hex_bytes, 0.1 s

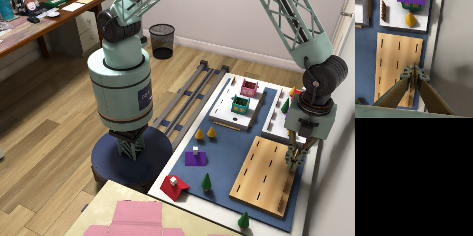R 377 767 656, 0 100 -1, 89 0 -45, 1. Camera 1629, 0 66 75, 100 0 0

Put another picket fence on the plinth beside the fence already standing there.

8387C4739800800800FFF
